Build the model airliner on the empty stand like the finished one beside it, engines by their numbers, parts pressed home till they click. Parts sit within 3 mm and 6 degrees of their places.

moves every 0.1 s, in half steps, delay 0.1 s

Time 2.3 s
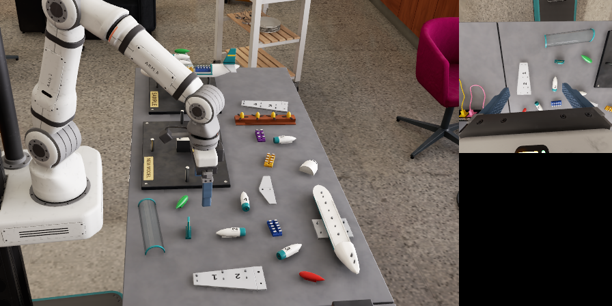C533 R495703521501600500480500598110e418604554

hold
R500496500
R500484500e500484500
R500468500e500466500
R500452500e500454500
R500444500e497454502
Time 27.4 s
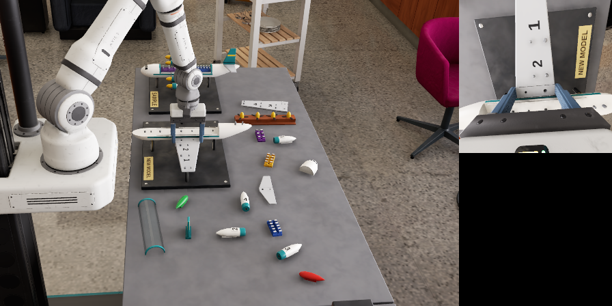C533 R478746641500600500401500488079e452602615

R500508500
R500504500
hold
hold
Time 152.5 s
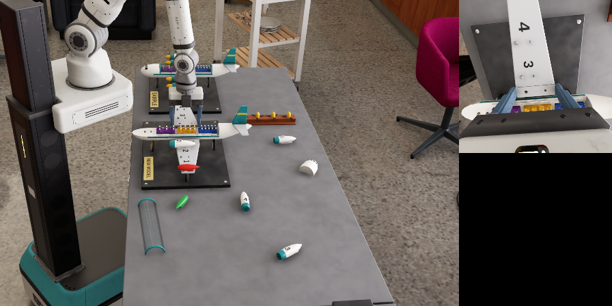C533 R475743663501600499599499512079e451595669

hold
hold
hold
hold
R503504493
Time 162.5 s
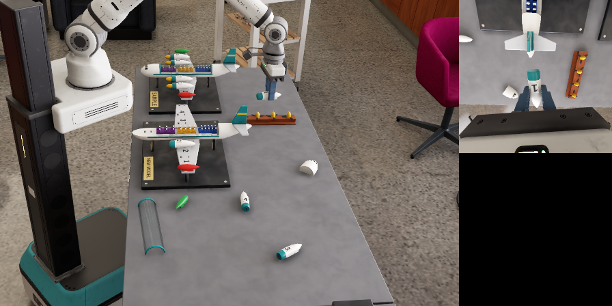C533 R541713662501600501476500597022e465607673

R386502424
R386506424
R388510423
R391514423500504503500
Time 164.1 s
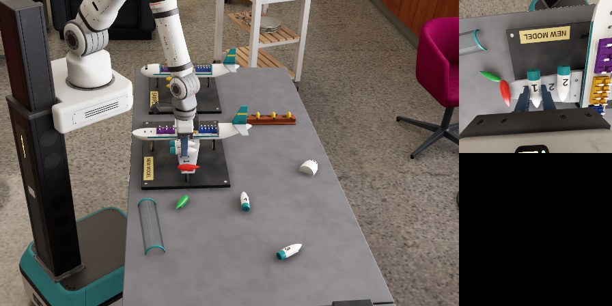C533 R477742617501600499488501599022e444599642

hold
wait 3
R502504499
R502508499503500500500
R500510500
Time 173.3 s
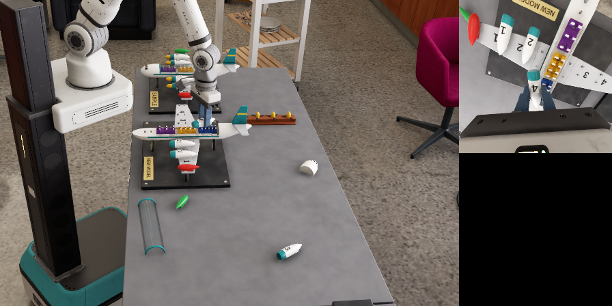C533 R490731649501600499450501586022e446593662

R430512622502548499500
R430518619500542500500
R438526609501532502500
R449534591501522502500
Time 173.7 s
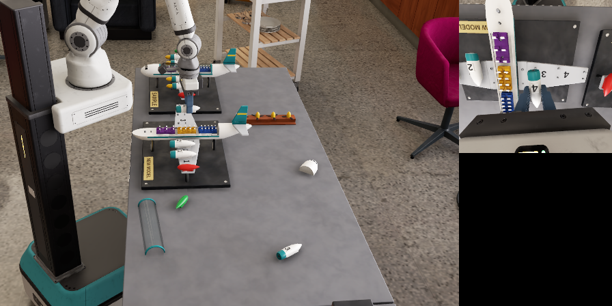C533 R475734673501600499480501598022e442588675

R467538561503512500500
R482538533
R494524512
R498510504500500500500
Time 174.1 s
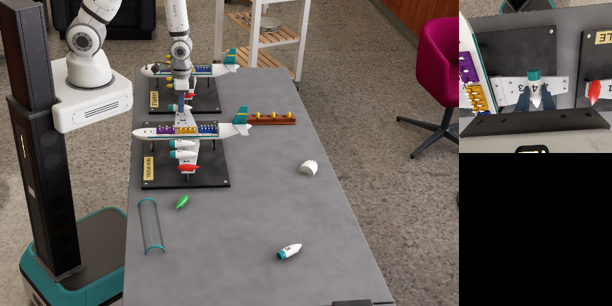C533 R469741684501600500488500599022e447591683

hold
R500500500
hold
hold
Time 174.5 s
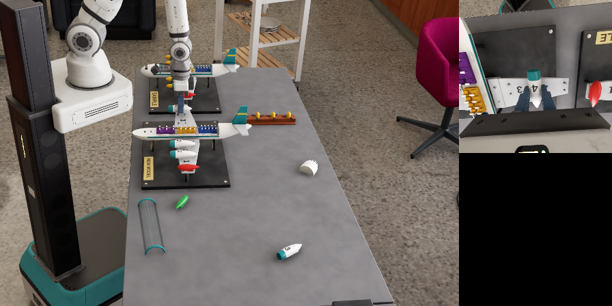C533 R469742684501600500488500599022e449592684

hold
R502504499
R500508497500498500500
R499508498
R500506500
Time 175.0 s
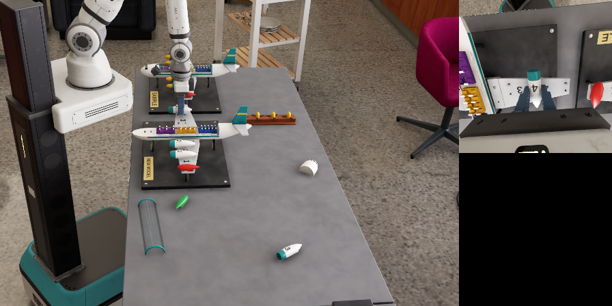C533 R469743684501600500487500599022e450593683

R500504500
R500504500
R500506500
R500508500
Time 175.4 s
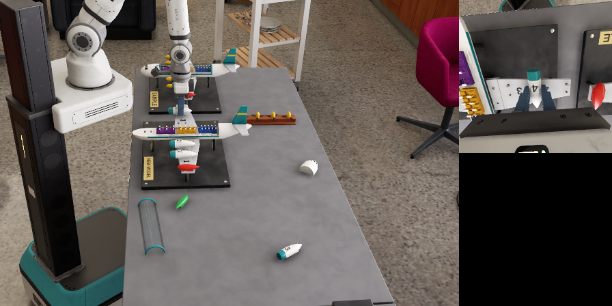C533 R469744684501600500487500599022e451594683

R500510500
R502508499
R500506500
hold
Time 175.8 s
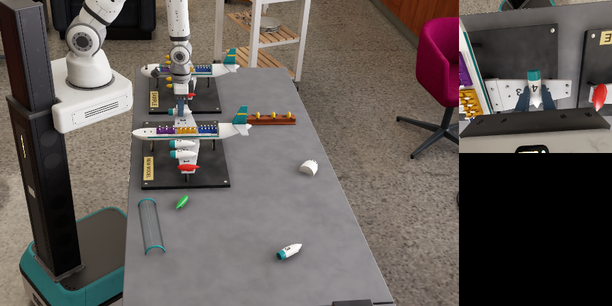C533 R469745684501600500487500599022e452595683

hold
R500514500
R500520500
R502526499
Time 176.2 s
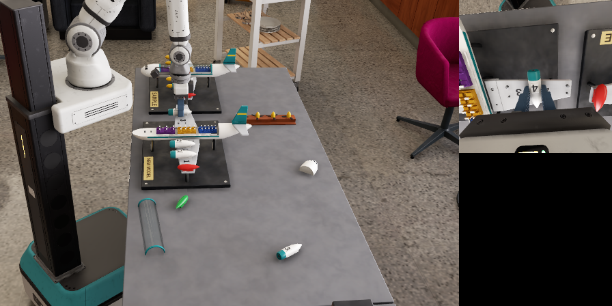C533 R469745684501600500487500599022e452595684

R502530499
hold
hold
R502520499
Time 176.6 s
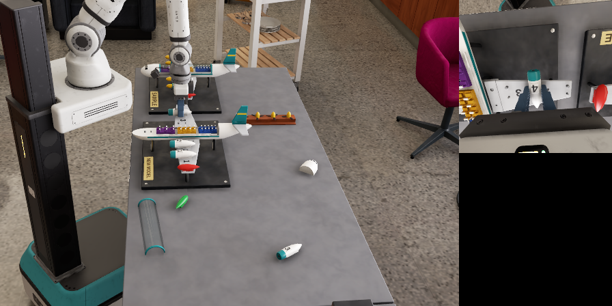C533 R469745684501600500487500599022e453595683

R502510499
hold
R502508499
hold
hold
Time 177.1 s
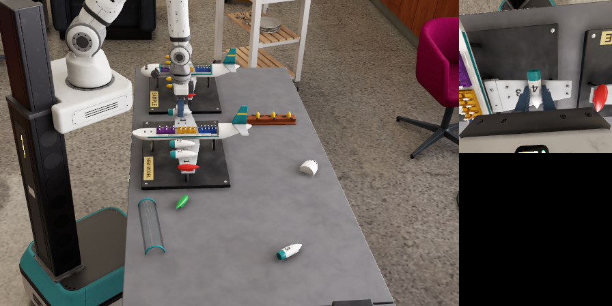C533 R469745684501600500487500599022e453595683

R502502499
R502498499
R502496499
hold
hold
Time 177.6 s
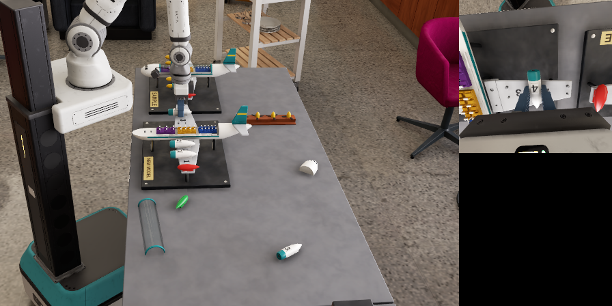C533 R469745684500600500487500599022e452595683

hold
hold
R502496499500500500512
hold
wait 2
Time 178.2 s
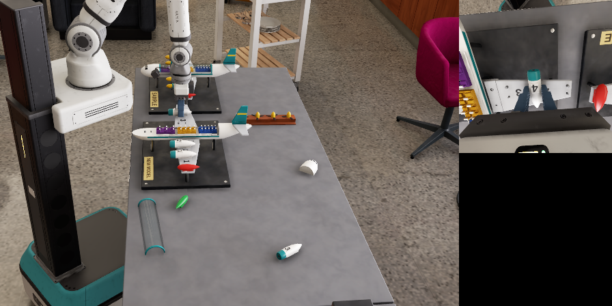C533 R469745684500600500487500599028e452595683

hold
hold
hold
hold
R500480500500500500503
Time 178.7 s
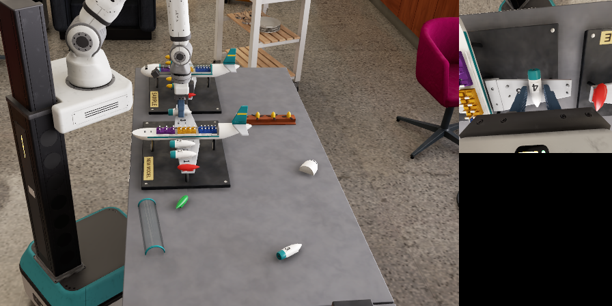C533 R469745684500600500487500599034e452595683

R499460496500504500500
R501446467499522498500
R504450433500544500500
R509462403500564500500
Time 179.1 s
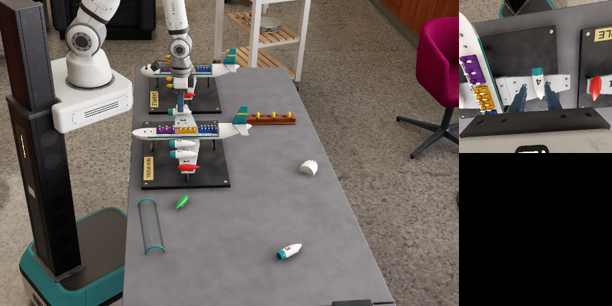C533 R469737680501600500497500600037e445590682

R510474387500576500500
R511484381500582500500
R513490377500584500500
R512496376498584501500
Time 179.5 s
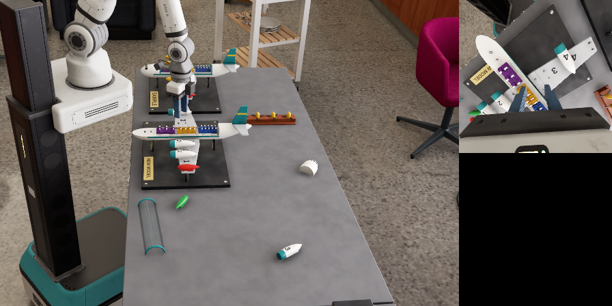C533 R471732657501600501548499588037e438587669

R512498376498584501500
R512500373498584501500
R513502370498584501500
R512506369498580501500
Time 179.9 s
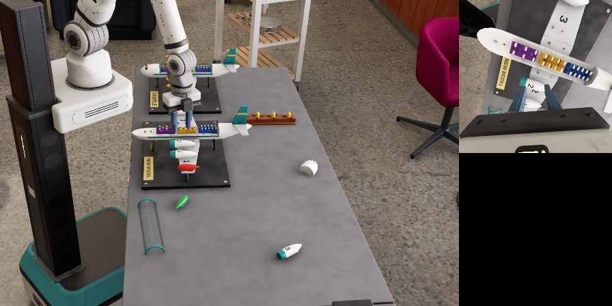C533 R474731631501600500589499546037e437589656

R513512370497578500500
R513522370497574500500
R512532373498568501500
R513548380500560500500
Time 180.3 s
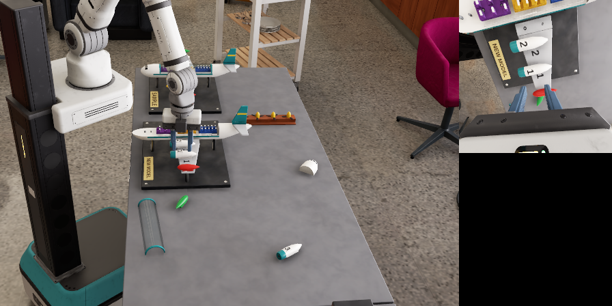C533 R476734605501600500600499494037e438596641

R512564390499552498500
R508578415497538500500
R505584442497524500500
R505574472498512501500
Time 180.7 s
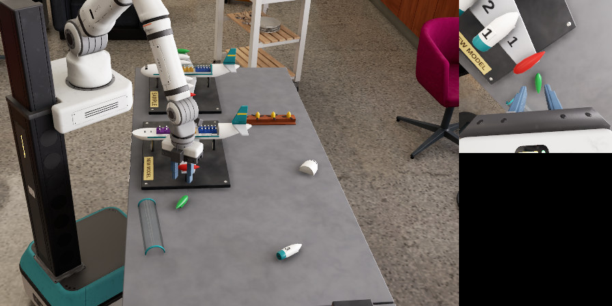C533 R478747585500600500592499462037e442609626

R503556488500506500500
R502530496
hold
hold
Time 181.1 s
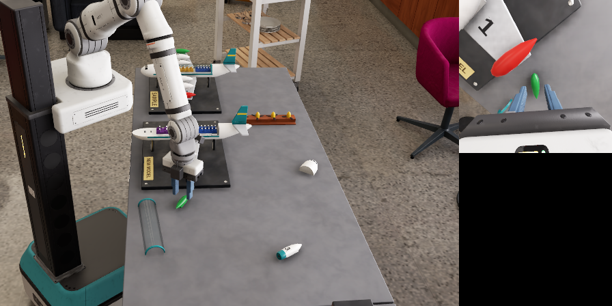C533 R478757582500600500591500458037e446619619

hold
R501500502
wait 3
R498516501
R500532503500502500500
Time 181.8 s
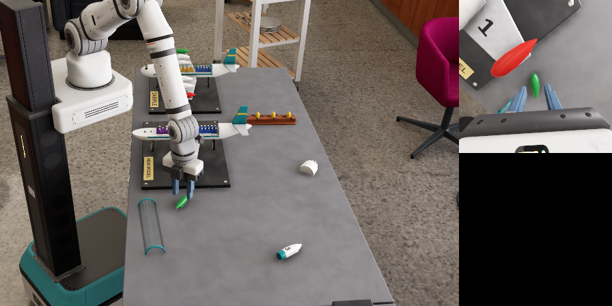C533 R478757582501600499591499458037e446619619

R500538503
R500530500500500500463
R500518500
hold
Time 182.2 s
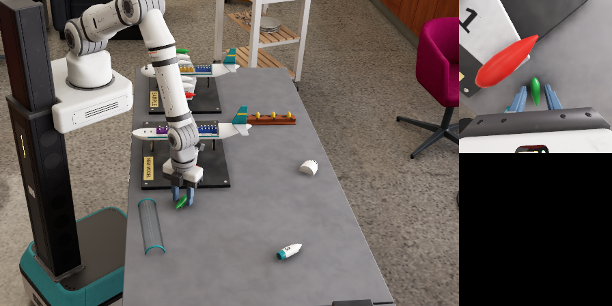C533 R478764582500600500590500457032e448624617

hold
hold
hold
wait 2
R498478501
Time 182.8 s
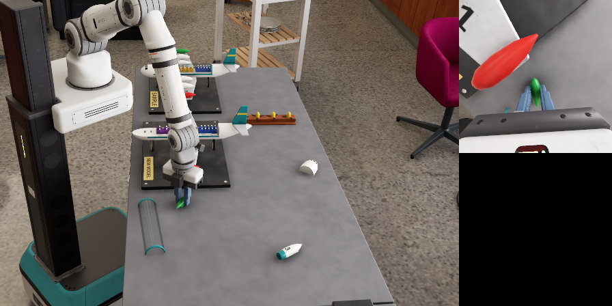C533 R478764582500600500590499457018e448624617

R500452503
R499418508500498500500
R498398518500494500500
R498384538500486500500
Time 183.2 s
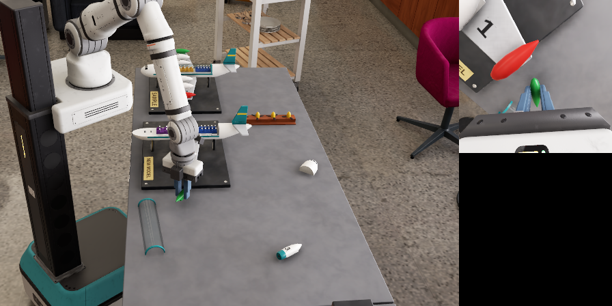C533 R478756583501600499591499458018e446618620

R495386562500478500500
R492406592500468500500
R490432613501456502500
R489462629501446502500
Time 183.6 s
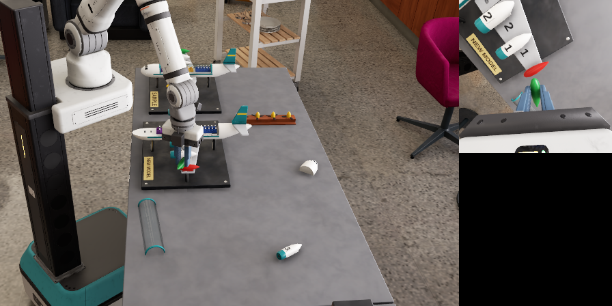C533 R477733595501600499596499471018e438600635

R489482636501440502500
R487496640500436500500
R487502640500432500500
R487504640503428500500
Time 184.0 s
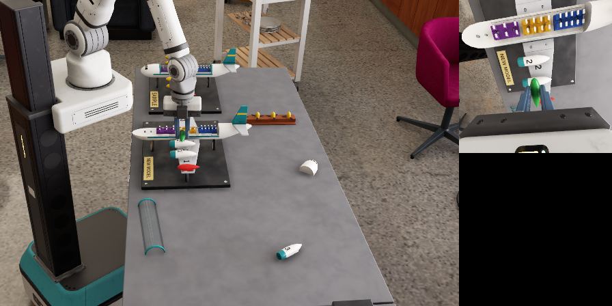C533 R475728622501600499599499512018e435590651

R489504639503424500500
R489506639503422500500
R490508640500418500500
R490512640500416500500
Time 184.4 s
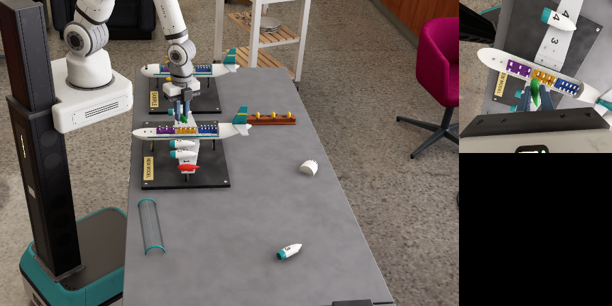C533 R472729650501600499580500560018e435586665

R489514639503416500500
R489518639503416500500
R491524635503416500500
R491534622501426502500
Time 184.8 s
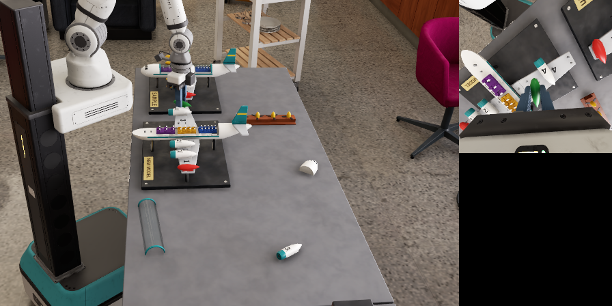C533 R470732678501600499534500594018e437585680

R493540603503440500500
R496542570502460499500
R498540536502480499500
R499526513500492500500
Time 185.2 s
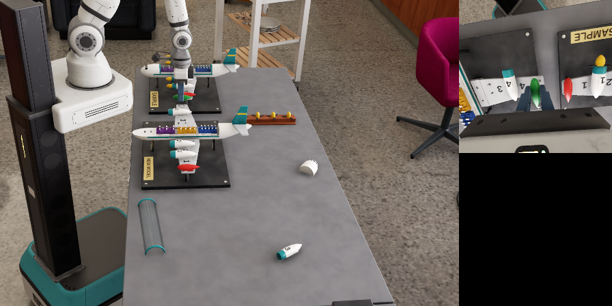C533 R468739699501600500491500600018e444590694

R502512503
R501502502
R500500500
hold
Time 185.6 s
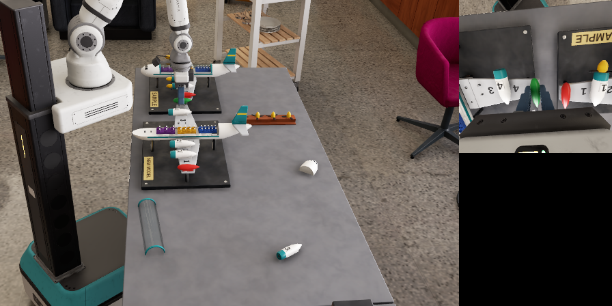C533 R468742701501600500487500599018e448593696

hold
hold
R500502500
R500506500
R500508500
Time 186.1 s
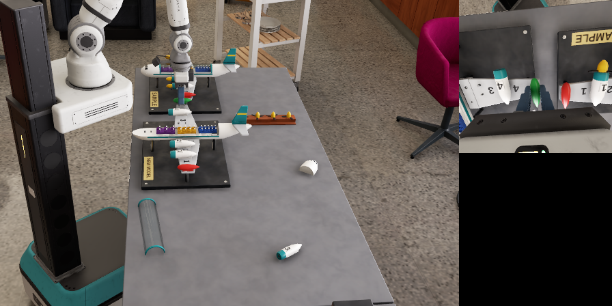C533 R468742701501600500487500599018e448593696

R500506500
R500504500
R500504500
R500506500
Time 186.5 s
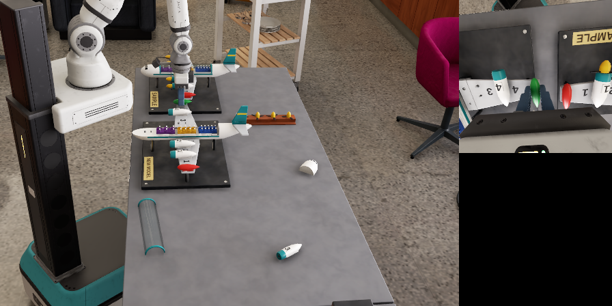C533 R468744701501600500488500599018e449594697

R500506500
R500508500
R500508500
hold
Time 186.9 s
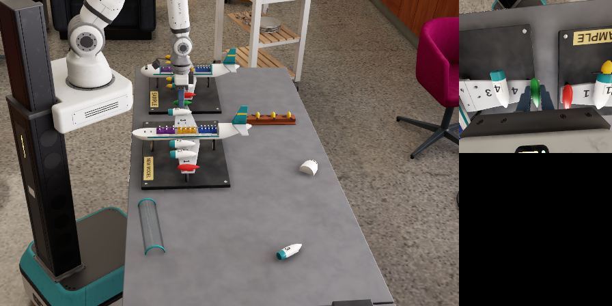C533 R468745701501600500488500599018e451595697

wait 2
R500512500
R500520500
R500526500
R500530500501500502500
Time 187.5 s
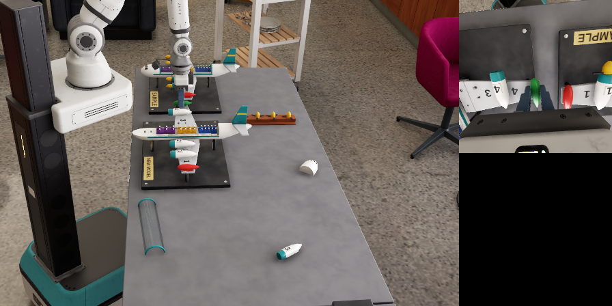C533 R468746701501600500487500599018e451595697

hold
hold
R500516500
R500506500
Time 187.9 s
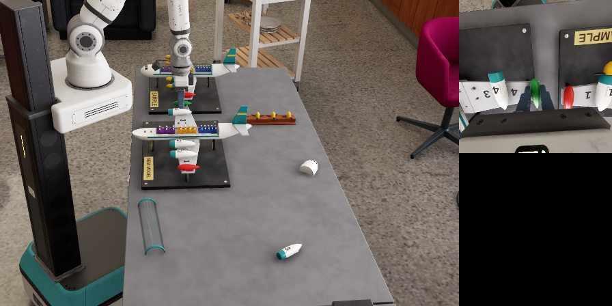C533 R468746701501600500487500599018e452596697

hold
hold
R500504500
hold
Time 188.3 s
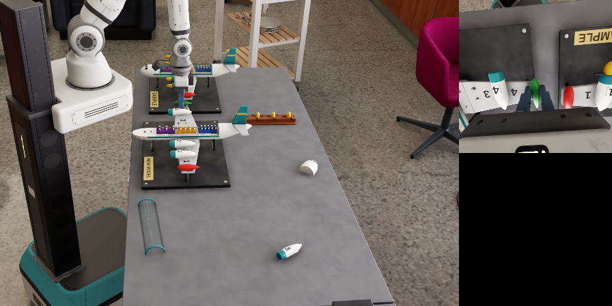C533 R468746701501600500487500599018e452596697

hold
R500500500
R500496500
hold
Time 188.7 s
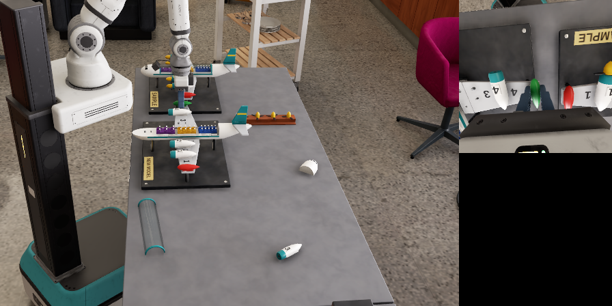C533 R468746701501600500487500599018e452596697

hold
hold
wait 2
R500496500500500500512
hold
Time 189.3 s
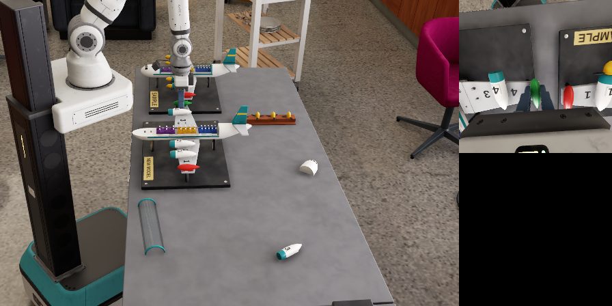C533 R468746701501600500487500599018e452596697

hold
hold
hold
hold
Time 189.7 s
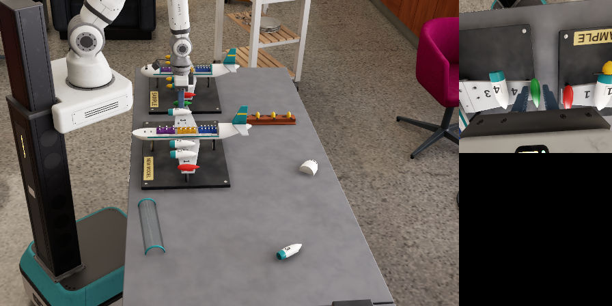C533 R468746701501600500487500599030e451595697

R500478500500502500540
R505456494500504500500
R525444470500512500500
R550448439500524500500
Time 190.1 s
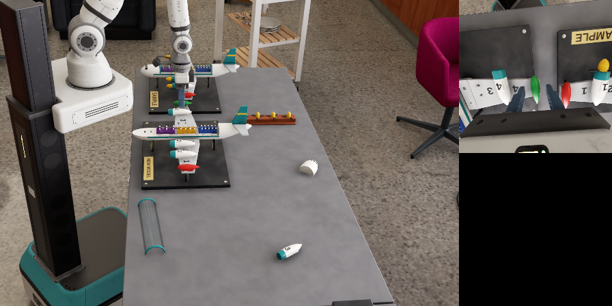C533 R468741701501600500489500599048e447592696

R569462411500536500500
R573478393500542500500
R567492381500542500500
R561498372500542500500
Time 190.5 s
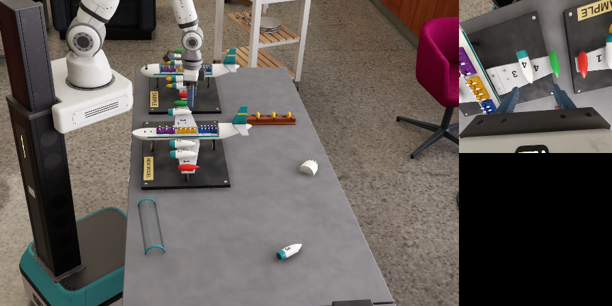C533 R480733685501600501511499599070e443589684

R548500367498542501500
R535500364498540501500
R526504361497538500500
R517504360497538500500
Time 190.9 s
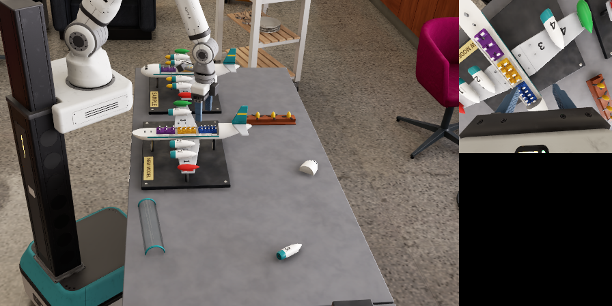C533 R491733658501600501539499592070e447592669

R507506359497538500500
R499506361500538500500
R489510361500536500500
R479510360498534501500
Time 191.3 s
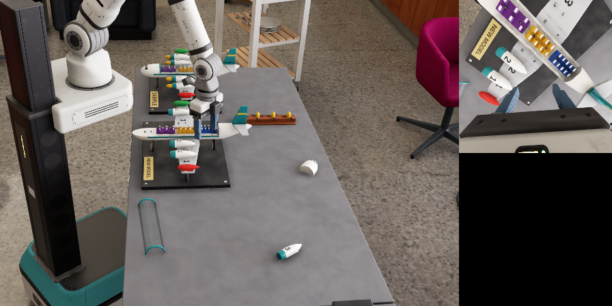C533 R493733630501600500562499579070e447597653

R468512363497534500500
R460514366497534500500
R453516369498532501500
R448518372498532501500
